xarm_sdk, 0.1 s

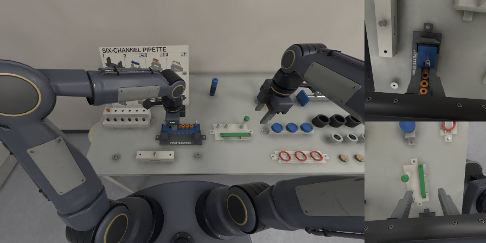R 341 -332 977, 1 0 -100, -100 9 -1, 50. L 380 -7 890, 0 0 -100, 100 -9 0, 15. Base. Head -6 55. Camera 43 -8 1406, 56 -6 -82, -10 -100 0
right.set_servo_cartesian([340.6, -332.0, 976.8, -179.7, 0.2, -95.1])
right.set_gripper_position(386)
left.set_servo_cartesian([380.1, -7.1, 890.4, -179.9, 0.0, 84.9])
left.set_gripper_position(116)
base.move(0.0, 0.0, 0.0)
head.move(-5.6, 55.3)

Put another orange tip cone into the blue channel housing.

right.set_servo_cartesian([340.6, -332.1, 976.7, -179.7, 0.2, -95.1])
left.set_servo_cartesian([380.1, -7.4, 889.9, -179.9, 0.0, 84.9])
left.set_gripper_position(201)
base.move(0.1, 0.0, 0.0)
